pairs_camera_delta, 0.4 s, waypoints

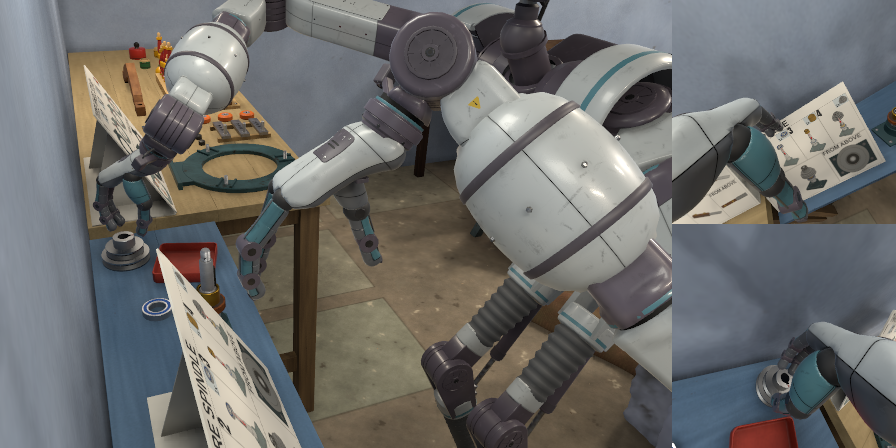R -413 -1 1212, -4 87 48, -92 -23 33, 43, tips 22 28 153, 34 91 154, 9 91 154. L -24 45 683, -4 88 48, 92 -16 35, 119, tips 22 14 152, 30 -130 154, 6 -130 154. Base. Camera 703, 4 -87 -48

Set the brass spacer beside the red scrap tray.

R: position x=+86 y=-14 z=-118 rotation rx=+0.2 ry=+0.1 rz=-0.2 grip=+5 thumb thumb_x=+0 thumb_y=-4 thumb_z=+0 index index_x=+0 index_y=+1 index_z=+1 middle middle_x=+0 middle_y=+0 middle_z=+0 | L: position x=+0 y=+1 z=-1 | base forward=+0 left=+0 turn_left=+0.0
